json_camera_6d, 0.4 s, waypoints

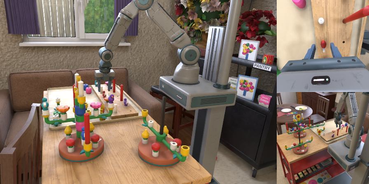R -209 -16 1318, -11 88 47, 92 -8 38, 49. Base. Camera 493, 4 -95 -32
{"arm": {"position": [-0.209, -0.016, 1.318], "rotation": [-0.368, -0.475, 0.800, 0.923, -0.080, 0.377], "gripper": 0.049}, "base": [0.000, 0.000, 0.000]}

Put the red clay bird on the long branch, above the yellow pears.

{"arm": {"position": [-0.209, 0.017, 1.330], "rotation": [-0.368, -0.474, 0.800, 0.923, -0.080, 0.377], "gripper": 0.049}, "base": [0.000, 0.000, 0.000]}
